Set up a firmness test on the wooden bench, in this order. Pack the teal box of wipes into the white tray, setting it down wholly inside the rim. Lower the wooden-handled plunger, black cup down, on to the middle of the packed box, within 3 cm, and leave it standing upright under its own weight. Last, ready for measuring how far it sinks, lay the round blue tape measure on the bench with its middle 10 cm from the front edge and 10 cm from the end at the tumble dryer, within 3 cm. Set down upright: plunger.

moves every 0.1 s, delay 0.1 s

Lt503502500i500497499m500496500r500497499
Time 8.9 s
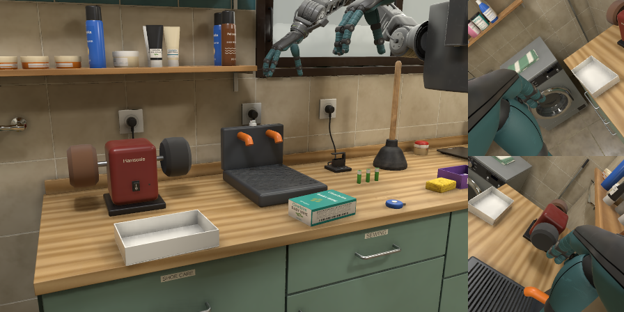C514 R544509598500600500408500461096t515488623i521606624m504606625r487607622e624435673 L571492483501600500593499538096t515512623i521394624m504394625r487393622e655478433

Lt501512495i501494497m500489497r499488495
Lt501517492i502495498m500489497
Lt500516492i502495498m500491498r499492497
Li502495498m500495499
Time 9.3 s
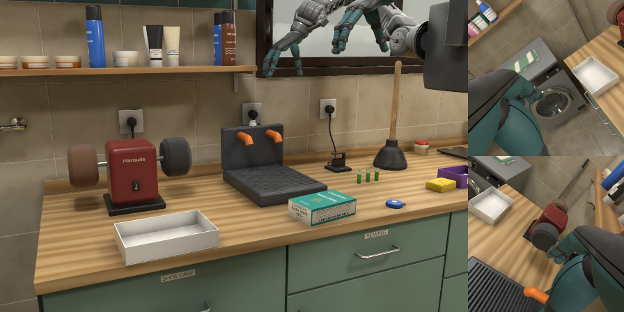C514 R544509598500600500408500461096t515488623i521606624m504606625r487607622e624435673 L571492483501600500592499538096t517522619i522392623m504384623r487383618e655478433

Li501495498m500496500
Li501495497
Li500495497m500499500
Li500495497
hold
Li501495497
Li501495497
hold
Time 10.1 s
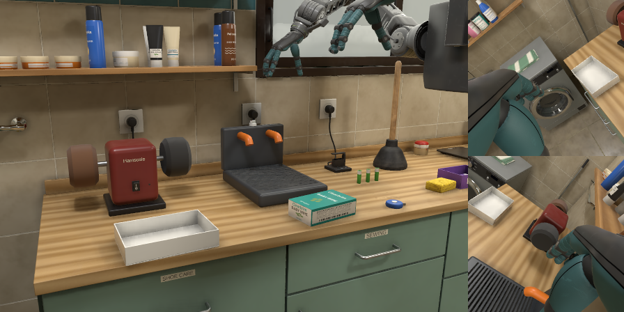C514 R544509598500600500408500461096t515488623i521606624m504606625r487607622e624435673 L571492483501600500592499538096t517531614i524385620m504378622r486381617e655478433

Li500495497
R502498499 L500504502500502500500i500495497
R505494497500499500500 L500509506500506501500i500495497
R510489495500498500500 L500516510499511501500i500495497
R513486494500498500500 L499521513499515502500i501495497
R515484493500498500500 L499526515500517502500i501495497
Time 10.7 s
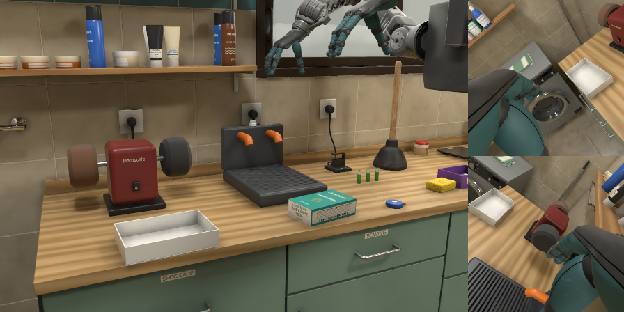C514 R546507597500600500408499460096t515488623i521606624m504606625r487607622e625435674 L571496486500600500595500530096t517531614i524383619m504378622r486381617e656480432

R516483492500497500500 L499528516500518502500i501495497
R516482491500497500500 L499529516500519502500i500495497
R517482491500497500500 L499530517500519502500i500495497
R517482491500497499500 L499530516500519502500i500495497
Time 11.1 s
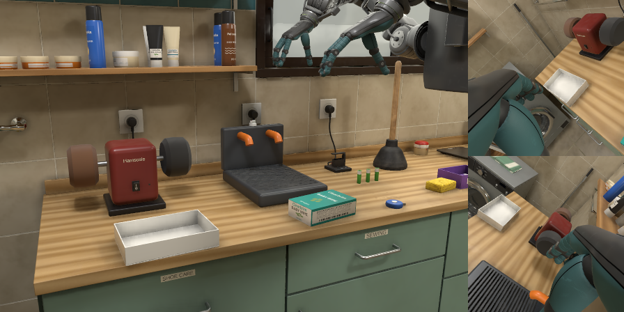C514 R551501594499600500410499457096t515488623i521606624m504606625r487607622e629435675 L570506491497600499600503509096t517531614i524381618m504378622r486381617e658487431

R517482492500497499500 L499530516501519502500i500495497
R516483492500497500500 L499530516501519503500i500495497e506514498
R516483491500497500500e509497500 L499530517501519503500i501495497
R517483491500497500500e508496499 L499530516501519502500i501495497
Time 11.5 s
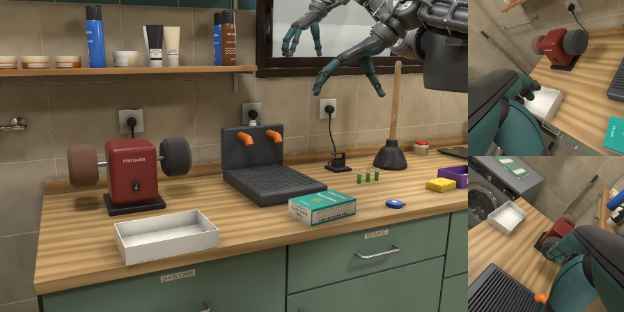C514 R559493590499600500412499453096t515488623i521606624m504606625r487607622e632435677 L569520499494600501597507478096t517531614i524375614m504378622r486381617e660494430

R516483492500497500500 L498531516501519502500i501495496
R516484492500497499500 L498530515501519502500i500495496
R516484492500498499500 L499529516501518502500
R515485492500498500500 L499528514501517502500i500495496
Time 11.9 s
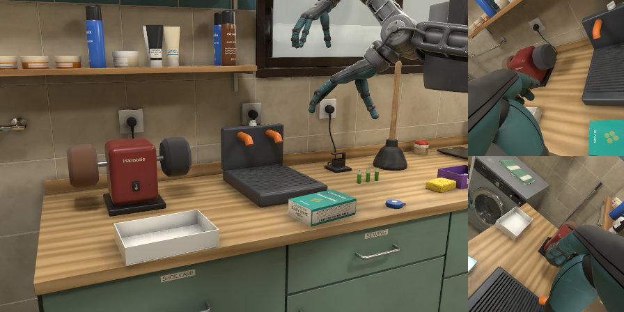C514 R566486586500600500414500449096t515488623i521606624m504606625r487607622e635434677 L568532506491600504587510452096t517531614i525370611m504378622r486381617e661500431

R514486493500497500500 L499527514501516502500i501496496
R513487493 L498525512502515501500i501496496
R513487493500498500500 L498524512502515501500i501496496
R512488494500498500500 L499524511501514501500
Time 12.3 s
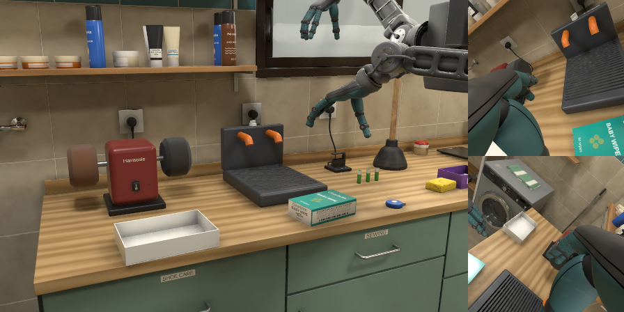C514 R572480584500600500416500447096t515488623i521606624m504606625r487607622e637433676 L568542511490599508575512435096t517531614i525366608m504378622r486381617e659506433

R512489494500498499500 L499524512501514502500i500496496
R511489494500498499500 L498523511501513501500i500496496
R511489494500498500500 L498523511501513501500i500496496
R510490495499498500500 L498520510501512501500i500496496
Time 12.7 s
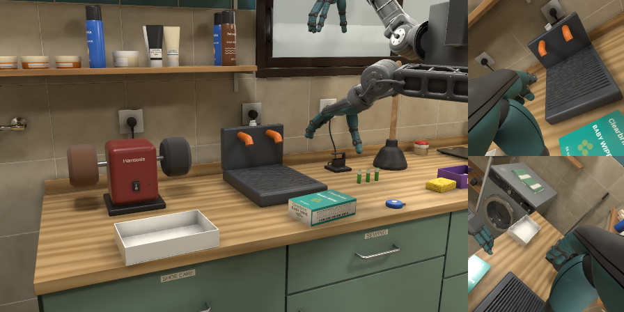C514 R577475581500600500417500444096t515488623i521606624m504606625r487607622e638432676 L567553517491599513557515420096t517531614i526364605m504378622r486381617e657512437

R509492496 L499517508501510501500i500496496
R506495497500499500500 L499510504500506500500
hold
L500501500
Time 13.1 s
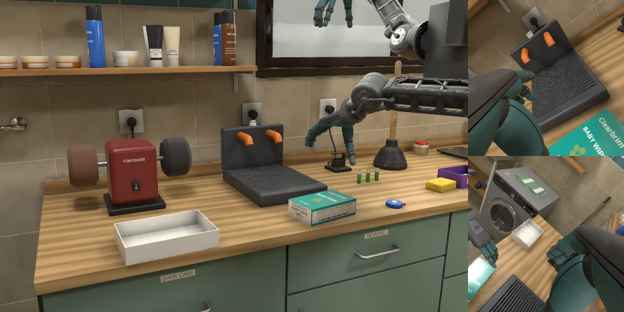C514 R581471579500600500418500442096t515488623i521606624m504606625r487607622e640432676 L567560520492599515545517412096t517531614i526359600m504378622r486381617e654516441

hold
hold
L501504505500501500500
L503511514500502500500
L503522520500503500500e494508509
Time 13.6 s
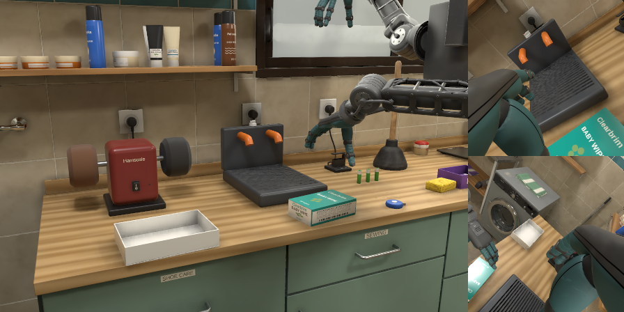C514 R581471579500600500418500442096t515488623i521606624m504606625r487607622e640431676 L567561521492599515545517412096t517531614i526359600m504378622r486381617e654516441

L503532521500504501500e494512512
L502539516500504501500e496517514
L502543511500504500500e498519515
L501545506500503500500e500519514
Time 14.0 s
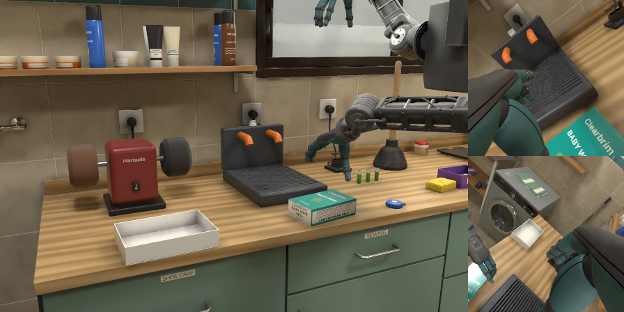C514 R581471579500600500418500442096t515488623i521606624m504606625r487607622e640431676 L568575530493599515539517410096t517531614i526359600m504378622r486381617e651521446

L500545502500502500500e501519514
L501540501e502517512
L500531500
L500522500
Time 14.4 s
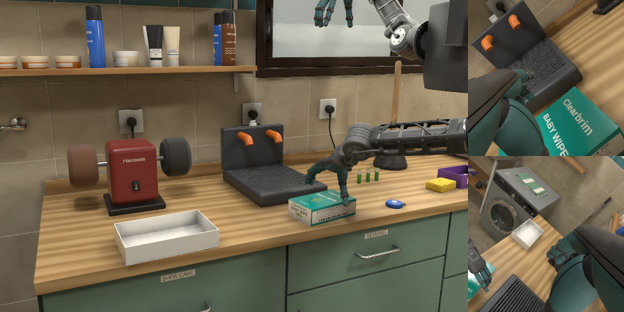C514 R581471579500600500418500442096t515488623i521606624m504606625r487607622e640432676 L568593531494599516537517409096t517531614i526359600m504378622r486381617e652529452

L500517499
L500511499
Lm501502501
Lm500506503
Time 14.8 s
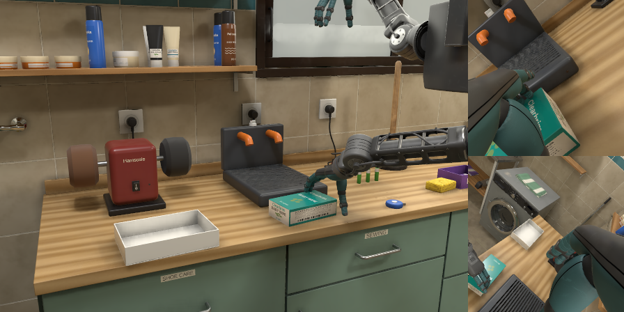C514 R581471579500600500418500442096t515488623i521606624m504606625r487607622e640431676 L568598531493598517537518409096t517531614i526359600m504375621r486381617e652532454

Lm501510505
Lm501512505
L501499500m501513505
L502491500m500513505
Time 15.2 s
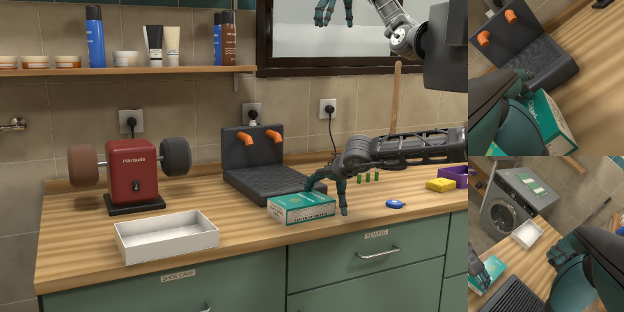C514 R581471579500600500418500442096t515488623i521606624m504606625r487607622e640432676 L568598531492598517537519409096t517531614i526359600m504376622r486381617e652533454

L502480500m500513504
L500470499m500507502
L499467500m500495498
L499470500m500490497e496485491
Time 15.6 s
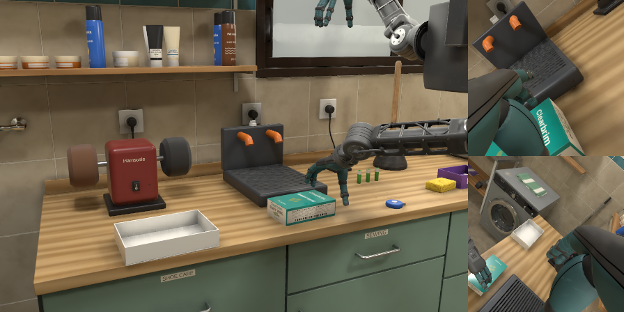C514 R581471579500600500418500442096t515488623i521606624m504606625r487607622e640432676 L568589531493599516537517409096t517531614i526359600m504389626r486381617e652529452

L501476501m500491497e497487493
L500481500m500495498e498490495
L500489500
hold
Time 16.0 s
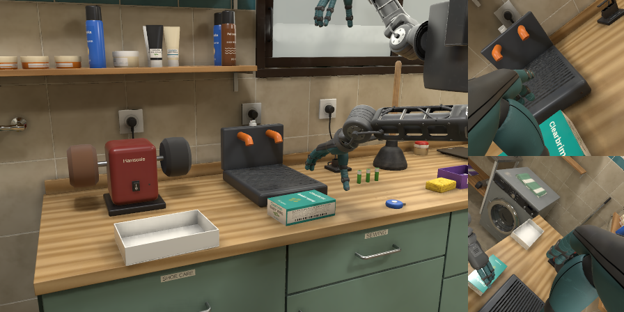C514 R581471579500600500418500442096t515488623i521606624m504606625r487607622e639431676 L568580531493599515537517409096t517531614i526359600m504379623r486381617e651524449

L500499501
hold
hold
hold
L492501500500501500500
